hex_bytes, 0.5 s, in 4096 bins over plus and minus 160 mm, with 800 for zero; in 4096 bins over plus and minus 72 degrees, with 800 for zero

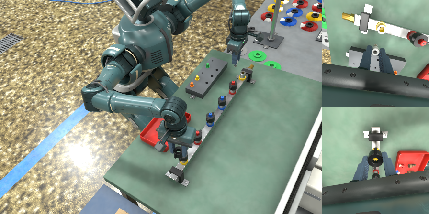R -32 832 545, 0 100 0, -93 0 37, 31. L 235 850 1006, 0 100 1, -55 1 -84, 18. Base. Camera 986, -8 74 67, 99 11 0

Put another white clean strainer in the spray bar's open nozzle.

800800800800800800FEE9C884C80C800800800E2A800800800
